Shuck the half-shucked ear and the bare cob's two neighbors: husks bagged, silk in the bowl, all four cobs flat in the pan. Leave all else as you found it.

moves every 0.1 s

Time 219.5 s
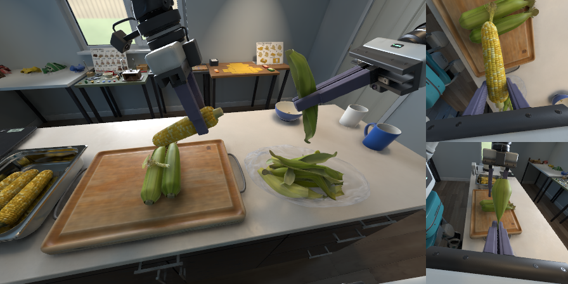C541 R549536323418557508509500600002e637533261 L499550324531595500502500600046e431483265 E488541

R516497500
R516496500
R516496499
R516497499
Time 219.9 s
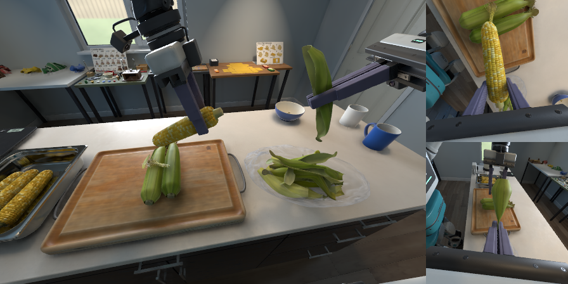C541 R557534323418557508509500600002e638533258 L499550324531595500502500600046e431483265 E488541

R517497499
R517497500
R515497500
R509498500
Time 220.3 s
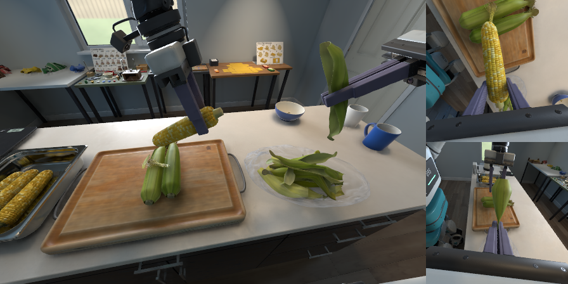C541 R563533323418557508509500600002e639534256 L499550324531595500502500600046e431483265 E488541

hold
hold
hold
R507511502498502491500 L478506496501507503500
R513522505497503481500 L455511492503514505500
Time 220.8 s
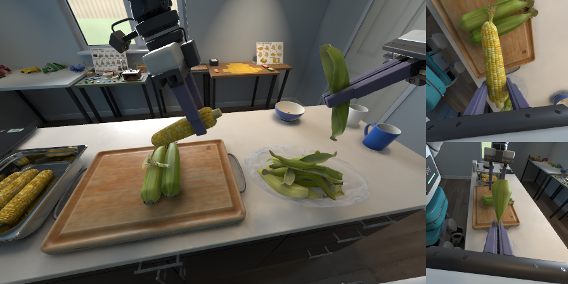C541 R565535323421561508510500599002e638533258 L495551323529596499506499600046e428483265 E488541

R514525506496503478500 L446513492504517504500
R514524506496503478500 L446513492504517504500
R517524506496503478500e492495517 L448513492504516505500
R517524505496503478500e492493517 L449513492504516506500
